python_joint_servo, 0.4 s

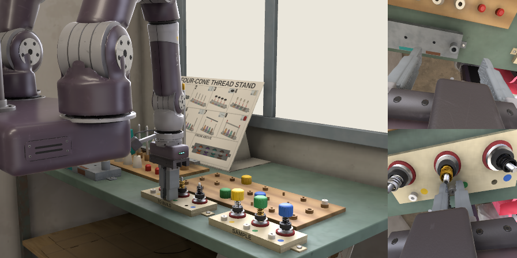R joints -30 32 42 98 2 9 29, 334 -27 30, -1 0 -100, 0 -100 0, 13. L joints 20 15 27 103 0 35 -20, 396 311 190, 0 0 -100, 0 -100 0, 94. Torso joints 747. Base. Camera -360 -944 385, 63 75 -17, 76 -65 -1
right.servo_j([-0.531, 0.551, 0.738, 1.706, 0.028, 0.154, 0.503])
right.gripper.move(0.013)
left.servo_j([0.348, 0.263, 0.478, 1.796, 0.000, 0.606, -0.348])
left.gripper.move(0.094)
torso.move(0.747)
base.move(0.000, 0.000, 0.000)

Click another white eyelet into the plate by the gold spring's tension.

right.servo_j([-0.529, 0.535, 0.739, 1.718, 0.047, 0.153, 0.482])
left.servo_j([0.349, 0.261, 0.479, 1.798, 0.000, 0.604, -0.349])
